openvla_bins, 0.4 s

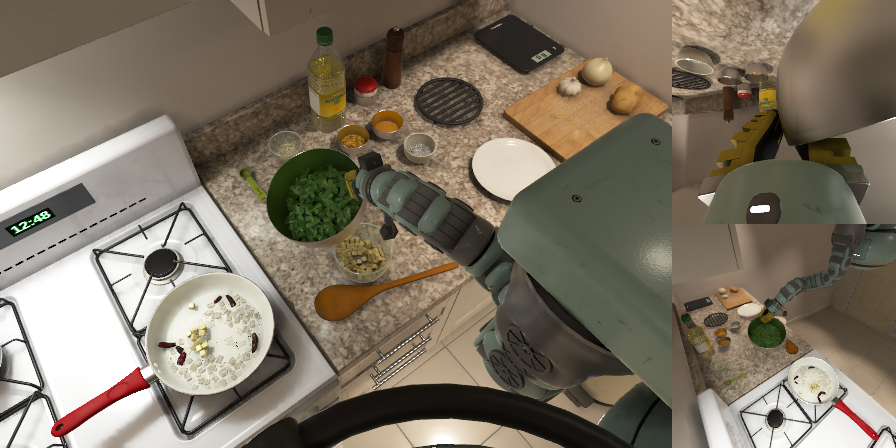R 48 -91 927, -29 -26 92, -90 41 -17, 1. Camera 935, -2 -55 -84

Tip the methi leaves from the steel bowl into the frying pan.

94 131 123 126 109 75 0
